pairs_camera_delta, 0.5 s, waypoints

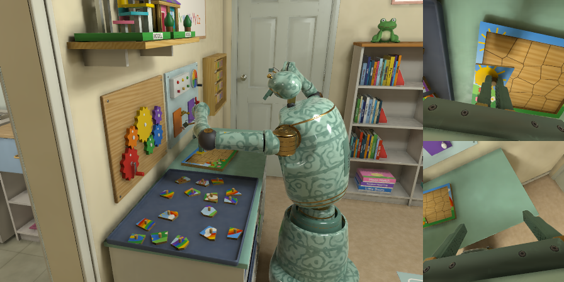R 350 -280 1881, -50 70 51, 43 -32 85, 110. L -53 44 1610, 1 94 33, 40 -31 86, 9. Base. Camera 686, -1 -94 -34

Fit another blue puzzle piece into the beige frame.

R: position x=+0 y=+0 z=+0 rotation rx=-0.1 ry=+0.0 rz=+0.0 | L: position x=-44 y=+26 z=+37 rotation rx=+0.3 ry=+4.2 rz=+2.4 grip=-9 | base forward=+0 left=+0 turn_left=+0.0
